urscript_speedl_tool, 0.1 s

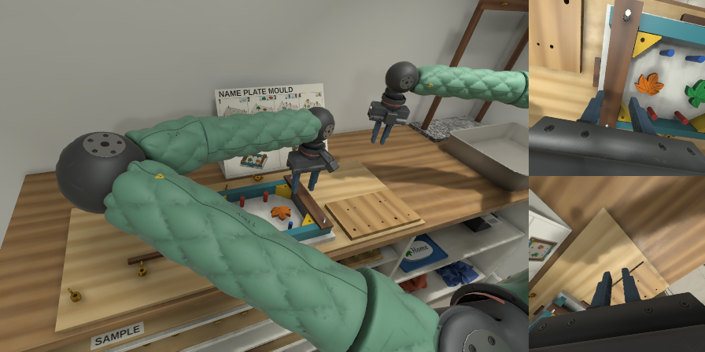R 422 466 858, 0 100 0, 99 0 -13, 19. L 164 546 676, 0 100 0, -94 0 -33, 44. Camera 647, 6 60 80, 100 -9 0

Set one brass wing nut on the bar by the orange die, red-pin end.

speedl(in_tool([0.000, 0.000, 0.000, 0.00, 0.00, 0.00]), a=5) # right
rq_move(210) # right
speedl(in_tool([-0.195, 0.104, -0.035, 0.01, 0.01, 0.55]), a=5) # left
rq_move(132) # left
